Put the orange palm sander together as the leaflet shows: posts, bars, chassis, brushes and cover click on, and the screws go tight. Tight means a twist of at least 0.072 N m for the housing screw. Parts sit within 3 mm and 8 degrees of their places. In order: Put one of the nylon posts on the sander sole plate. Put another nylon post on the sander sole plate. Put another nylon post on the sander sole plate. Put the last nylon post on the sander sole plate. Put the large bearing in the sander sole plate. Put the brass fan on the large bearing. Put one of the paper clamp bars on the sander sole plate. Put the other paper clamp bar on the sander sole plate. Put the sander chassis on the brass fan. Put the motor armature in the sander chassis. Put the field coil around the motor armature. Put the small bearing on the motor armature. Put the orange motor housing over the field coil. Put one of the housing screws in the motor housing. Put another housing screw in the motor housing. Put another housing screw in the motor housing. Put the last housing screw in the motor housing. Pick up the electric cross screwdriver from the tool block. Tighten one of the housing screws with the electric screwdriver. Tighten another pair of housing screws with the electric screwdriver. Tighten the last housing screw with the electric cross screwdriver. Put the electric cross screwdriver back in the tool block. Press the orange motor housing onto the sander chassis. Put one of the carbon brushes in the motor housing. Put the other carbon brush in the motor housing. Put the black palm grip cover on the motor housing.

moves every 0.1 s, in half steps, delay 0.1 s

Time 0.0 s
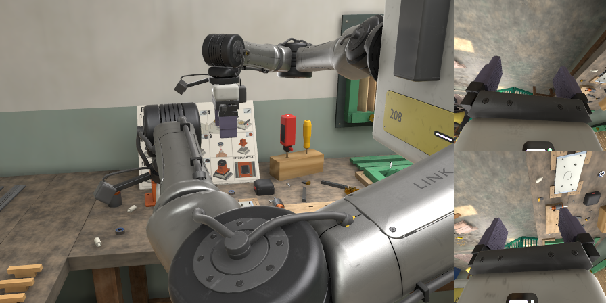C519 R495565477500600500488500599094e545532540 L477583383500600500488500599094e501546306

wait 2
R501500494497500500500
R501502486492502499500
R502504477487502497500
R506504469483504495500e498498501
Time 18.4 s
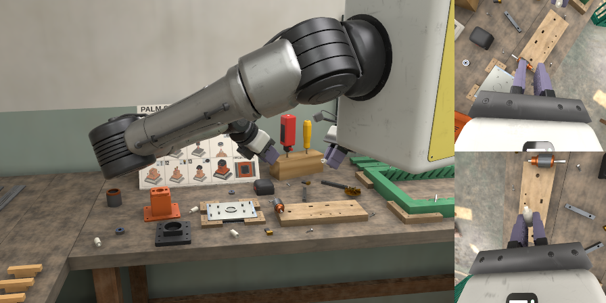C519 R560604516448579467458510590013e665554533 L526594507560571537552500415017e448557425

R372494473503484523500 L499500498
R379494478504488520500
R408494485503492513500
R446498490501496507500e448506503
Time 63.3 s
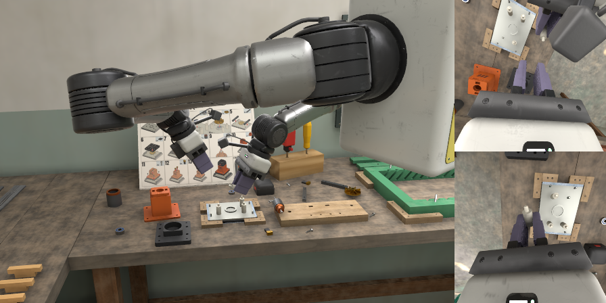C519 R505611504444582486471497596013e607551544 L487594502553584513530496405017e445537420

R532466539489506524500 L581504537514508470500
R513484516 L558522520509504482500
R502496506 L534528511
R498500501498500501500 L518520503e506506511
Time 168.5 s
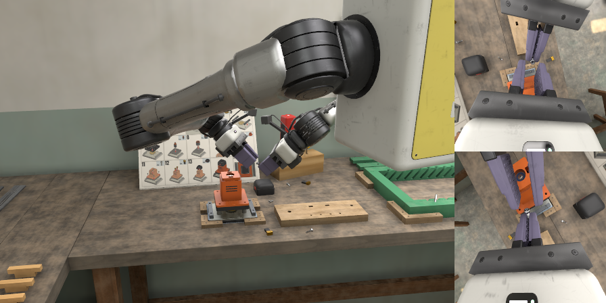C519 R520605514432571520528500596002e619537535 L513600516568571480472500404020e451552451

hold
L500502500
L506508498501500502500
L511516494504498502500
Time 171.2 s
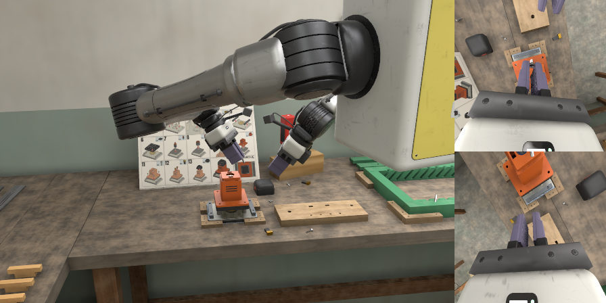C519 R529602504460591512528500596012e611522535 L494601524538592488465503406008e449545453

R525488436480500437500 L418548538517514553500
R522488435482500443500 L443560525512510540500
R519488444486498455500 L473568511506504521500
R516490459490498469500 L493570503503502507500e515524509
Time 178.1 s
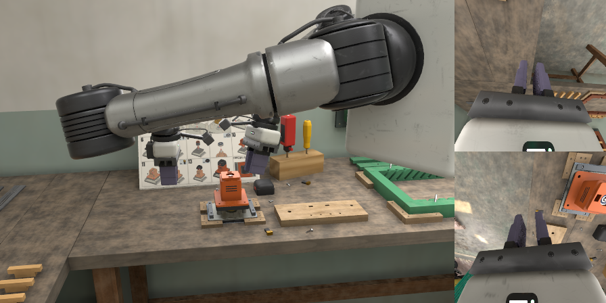C519 R512594491470592473455511589020e585513550 L465599479500600500504500400019e447540402

R507480585484472541500 L597514509500492500500
R506480590487476541500e625570533 L608516510500490500500
R510482585492480535500e616592519 L621518512499488498500
R510488564495488522500e579574505 L625518512499486498500
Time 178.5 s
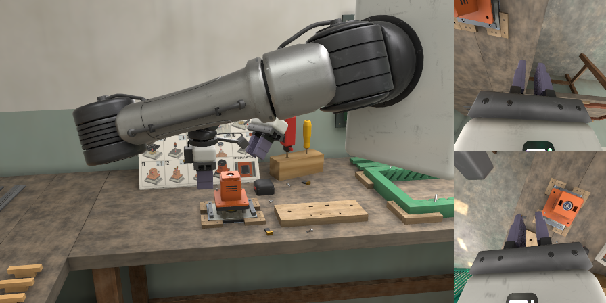C519 R514589510451576456437504577020e609526557 L488602482500600500511500401019e451546412

R505494537497494513500 L621518512500486500500
R500498516 L618522512500486500500
L619526514502486499500
L620532511500486500500
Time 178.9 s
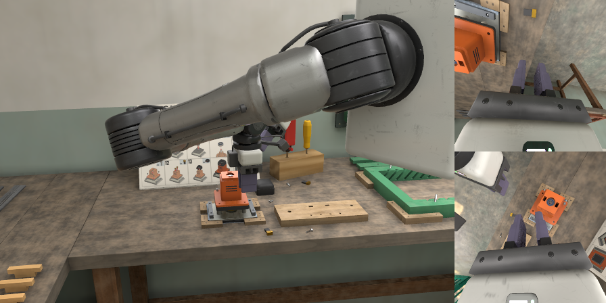C519 R515588517448571453433500574020e615531557 L514607485500600500522500402019e461555426

L614542510500486500500
R500500500 L607558511500488500500
L589574508500488500500
L563588505502490499500e558550517
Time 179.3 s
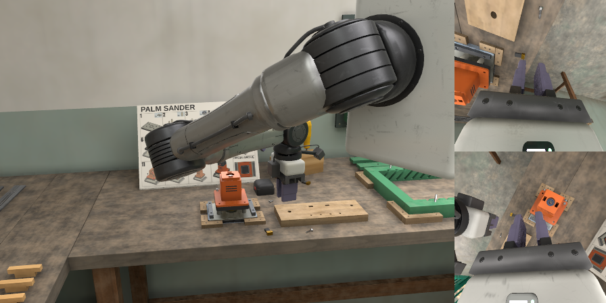C519 R515588517448571453433500574020e615531557 L538618487500600500531500405019e476567437

L537586504502492499500
L514564501
L503538500
L497518500500500500500
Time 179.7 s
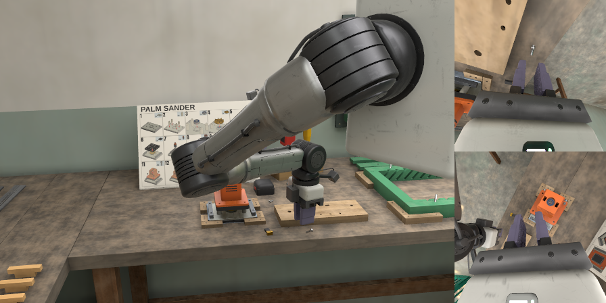C519 R515588517448571453433500574020e615531557 L545634488500600500536500407019e482574437

L497508500
L498502501
hold
hold
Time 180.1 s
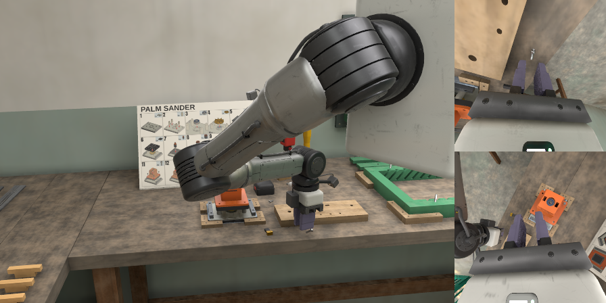C519 R515588517448571453433500574020e615531557 L545635488500600500536500407019e483574437

L500500500
L500504500
L502516499500496500500
L502522499
L502524499
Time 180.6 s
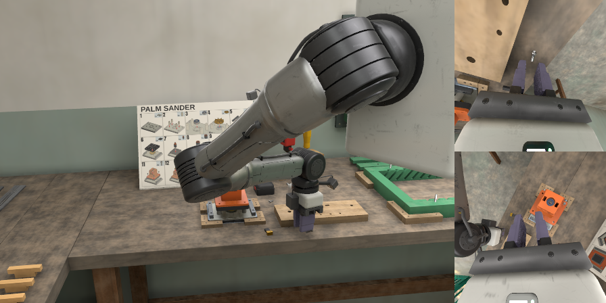C519 R515588517448571453433500574020e615531557 L545638488500600500537500407019e484576437

L500518500
L500510500
L500504500500498500481
hold
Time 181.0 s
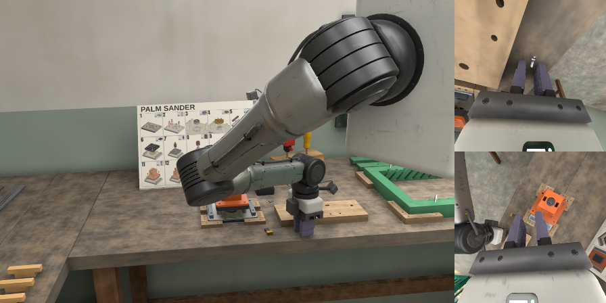C519 R515588517448571453433500574020e615531557 L545641488500600500538500407019e484577436

L500500500500500500500
hold
hold
hold
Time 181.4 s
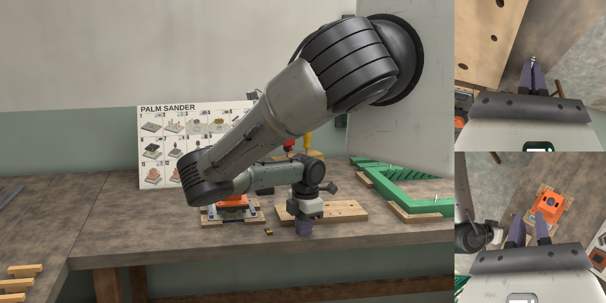C519 R515588517448571453433500574020e615531557 L545641488500600500538500407002e484577436

hold
hold
L500476500502500499500
L497448503505498496500
L480420511511492486500
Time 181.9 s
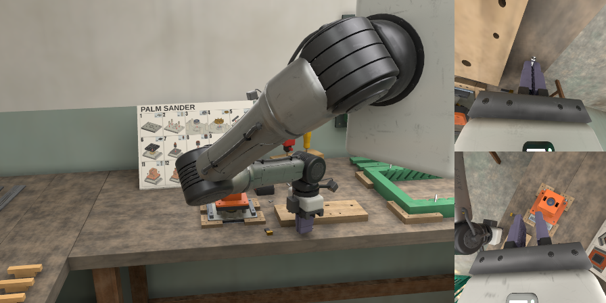C519 R515588517448571453433500574020e615531557 L545635488501600502538501408002e482575436

L461406519520484474500
L433412529527480463500
R499502498 L411428539530476455500
R496516495 L397446545532476451500
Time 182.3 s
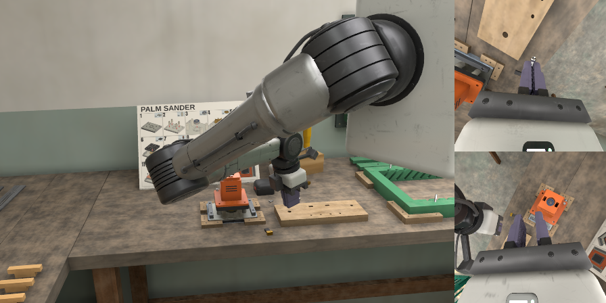C519 R515588517448571453433500575020e615531557 L529615495528593525554506416002e468570422

R490532490 L391458547529478450500
R480542482 L393462546526480456500
R474544477 L399462544521484462500
R476534481 L424470531514490473500e483488473
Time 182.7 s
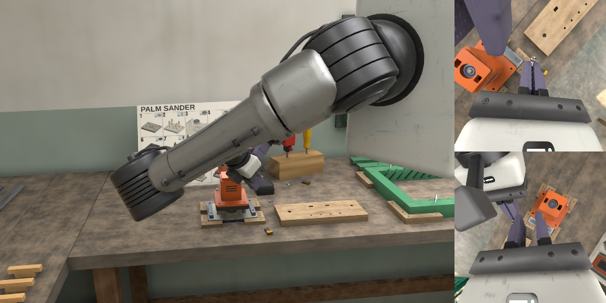C519 R511596513448571453433500574020e609536556 L510608503548576543565502424002e460568407

R484522487 L455478518509494485500
R494512492 L479486509
R497506497 L493494503500498497500
R499502498
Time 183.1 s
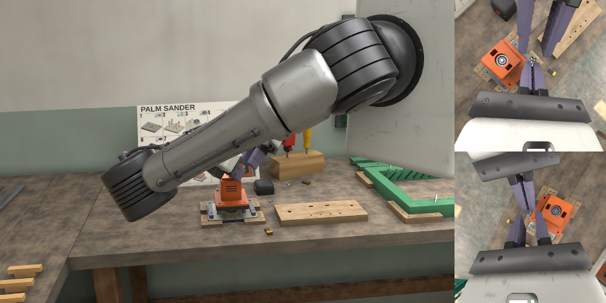C519 R509600511448571453433500575020e606538555 L503605506552571547567500426002e459566405

hold
hold
L501500502
R498500501
R495508497498498501500
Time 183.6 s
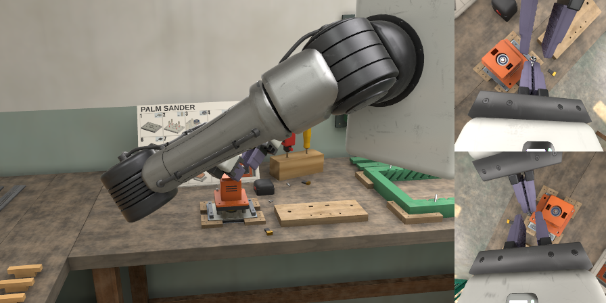C519 R508600511448571453433500574020e606538555 L503605506552571547567500426002e459566405

R491516492
R491514492500500503500e489506496
R495506497500500503480
hold
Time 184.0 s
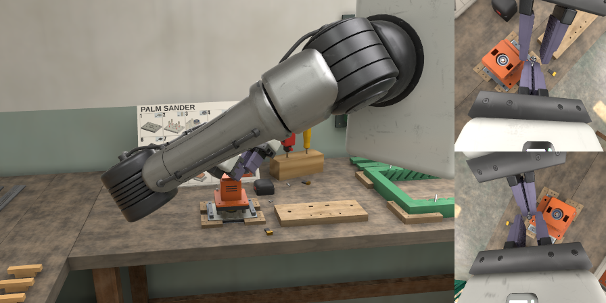C519 R507602510447570452433500574020e604540554 L503605506552571547567500426002e459566405

hold
hold
hold
R500500500
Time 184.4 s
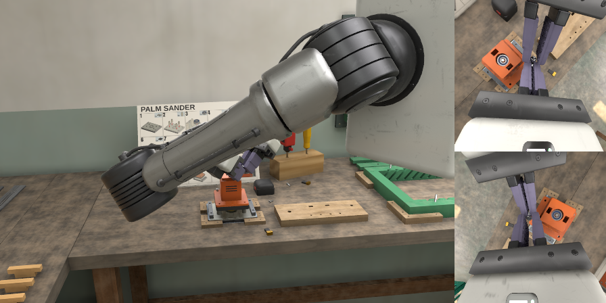C519 R507602510447570452433500574008e604540554 L503605506552571547567500426002e459566405

L500500500500500500510
hold
hold
hold
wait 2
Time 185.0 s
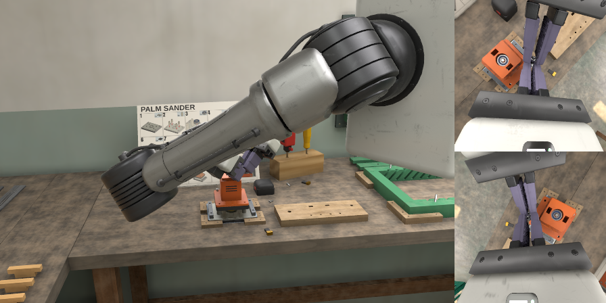C519 R507602510447570452433500574008e604540554 L503605506552571547567500426012e459566405

hold
hold
R508488509505498496500 L487496487
R512478521511494494500 L478492476497500505500
R506486542524486485500 L491490466485502517500
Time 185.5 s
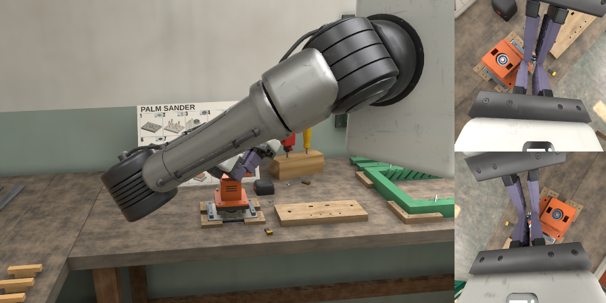C519 R508600511449572453432499573008e605537555 L501604504552571547567500426012e458565403

R497504559539476476500 L515490462473502530500
R488516571548468467500e427446490 L534490459462500542500
R488526571549464462500 L547490457455500549500
R491534562543466465500 L553488457456500551500
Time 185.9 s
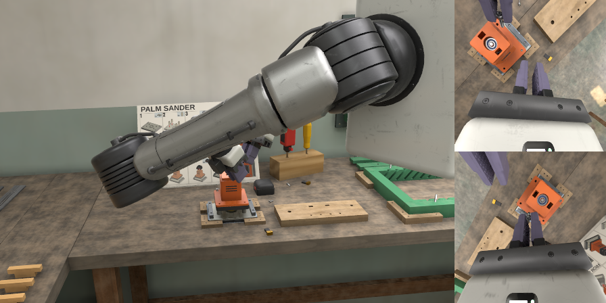C519 R507602524472591469418494557008e592528553 L506602496532590529567500426012e455557411

R495548545536472468500 L554488459458500547500
R497562525520484481500 L545488463468500536500
R499570508e469534481 L533490474479500525500
R502564499e484534487 L519494485489500512500
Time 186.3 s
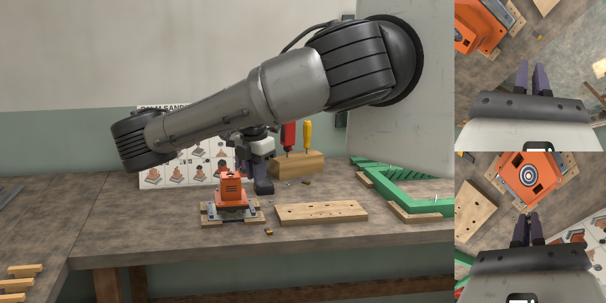C519 R506613532493599485409500542008e581531547 L515599488503600503567501426012e460552427

R500546497 L508498494
R500528500500500500500
R498512501
R500504500
